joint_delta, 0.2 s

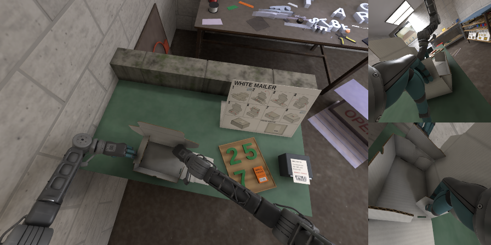R joints 3 20 -51 96 -3 -42 13, 406 0 902, 18 -4 -98, 72 69 11, 0, tips 15 41 123, 17 52 126, 7 45 63, -10 43 55. L joints 11 38 -24 72 103 -83 -104, 405 247 951, -8 -40 -91, 11 91 -40, 70, tips -11 26 111, 19 -58 125, 4 -60 126, -10 -40 66. Torso joints 597. Base. Head -5 66. Camera 220 -5 1738, 41 -4 -91, -9 -100 0

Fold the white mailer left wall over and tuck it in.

R500499496478505510498500t506534481i508464477m500500500r500500500 L497501500504500502502506t519504503i500496502m500500500r500500499 T499 B500500500
